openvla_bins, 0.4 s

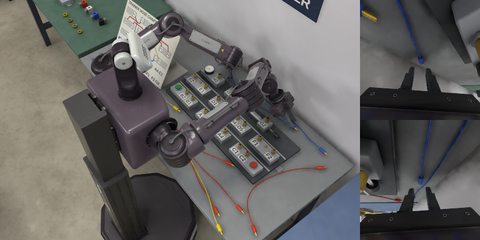R 479 7 1576, 57 75 35, 59 -66 46, 26. L 245 -287 1804, 13 -14 98, -99 -9 12, 26. Base. Camera 1333, -4 -59 -80

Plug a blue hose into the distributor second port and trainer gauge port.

129 139 143 128 128 128 61 129 139 143 128 128 128 60 128 128 128
